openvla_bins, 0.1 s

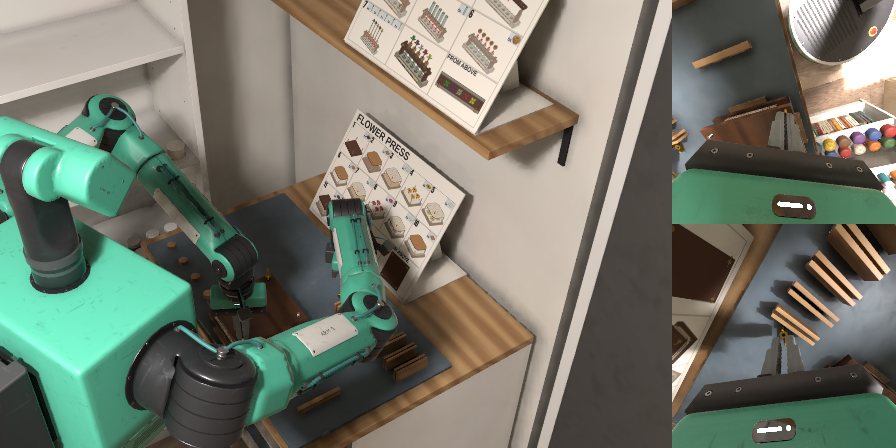R 22 141 1872, -1 77 64, -17 63 -76, 9. L -197 228 1719, 0 77 63, -100 5 -6, 2. Base. Camera 1366, 0 -77 -64

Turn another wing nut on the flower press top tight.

128 128 128 128 128 128 22 128 128 128 128 163 157 0 128 128 128
